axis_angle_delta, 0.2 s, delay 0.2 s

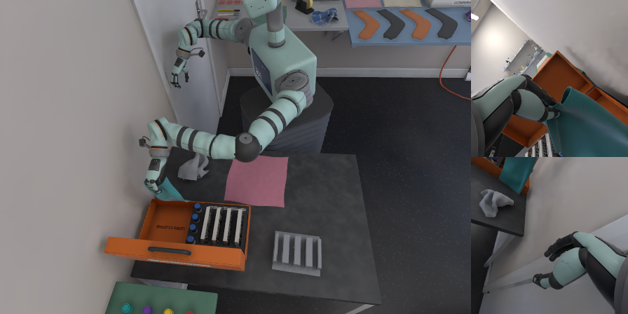R 424 -181 223, 0 0 -100, 89 47 0, 36, tips 13 15 104, 18 63 105, 4 64 105. L 639 345 230, 13 25 -96, -45 -85 -28, 0, tips 12 -31 105, 18 -41 105, 2 -38 105. Base. Camera 488 880 1010, -15 -58 -80, -93 35 -8

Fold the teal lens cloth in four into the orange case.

right position: 0.0 0.0 0.0; gripper: 3.6; thumb: 0.0 0.0 0.0; index: 0.0 0.0 0.0
left position: 1.3 2.7 -0.8; rotation: 0.81 -0.53 0.26 2.8; thumb: 0.4 -2.5 -1.1; index: -0.2 1.5 -0.8; middle: 0.1 0.6 -0.3
base: 0.0 0.0 0.0
